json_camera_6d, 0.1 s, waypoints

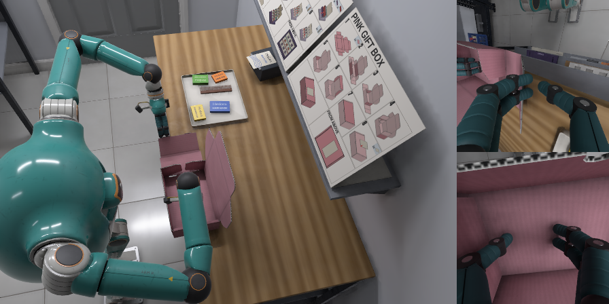R -138 212 1356, -7 49 87, -18 -86 48, 60, tips 0 -39 145, 12 37 146, -12 38 147. L -250 -71 1453, 10 89 43, -27 -40 88, 6, tips 0 16 143, 12 -8 143, -12 -7 143. Base. Camera 2120, 7 -51 -86
{"right": {"position": [-0.138, 0.212, 1.356], "rotation": [-0.982, 0.121, -0.143, -0.176, -0.862, 0.476], "gripper": 0.060, "thumb": [0.000, -0.039, 0.145], "index": [0.012, 0.037, 0.146], "middle": [-0.012, 0.038, 0.147]}, "left": {"position": [-0.250, -0.071, 1.453], "rotation": [-0.958, 0.206, -0.199, -0.267, -0.396, 0.878], "gripper": 0.006, "thumb": [0.000, 0.016, 0.143], "index": [0.012, -0.008, 0.143], "middle": [-0.012, -0.007, 0.143]}, "base": [0.000, 0.000, 0.000]}

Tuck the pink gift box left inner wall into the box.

{"right": {"position": [-0.140, 0.218, 1.367], "rotation": [-0.981, 0.120, -0.150, -0.175, -0.879, 0.443], "gripper": 0.045, "thumb": [0.000, -0.035, 0.147], "index": [0.012, 0.038, 0.146], "middle": [-0.012, 0.037, 0.147]}, "left": {"position": [-0.239, -0.061, 1.409], "rotation": [-0.960, 0.194, -0.203, -0.267, -0.410, 0.872], "gripper": 0.013, "thumb": [0.000, 0.019, 0.145], "index": [0.012, -0.019, 0.146], "middle": [-0.012, -0.019, 0.147]}, "base": [0.000, 0.000, 0.001]}
